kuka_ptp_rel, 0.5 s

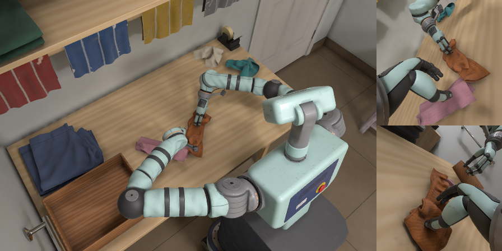R joints 75 26 -55 59 137 -96 -52, 528 -3 827, -6 10 -99, -50 86 12, 50, tips 13 7 105, 18 70 105, 3 71 105. L joints 76 82 -69 132 81 -55 50, 444 171 906, 0 0 -100, -74 67 0, 37, tips 13 -14 104, 18 -64 105, 3 -64 105. Torso joints 194. Base. Camera -114 575 2052, 44 -35 -83, -60 -80 2

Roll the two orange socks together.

R: PTP_REL {A1 0.01, A2 0.74, A3 1.44, A4 -0.27, A5 2.93, A6 -1.00, A7 0.57}
R: GRIP(47.4)
R: SET_thumb({thumb_x 0.2, thumb_y 0.9, thumb_z -0.7})
L: PTP_REL {A1 0.01, A2 0.02, A3 0.01, A4 0.06, A5 -0.03, A6 -0.03, A7 0.07}
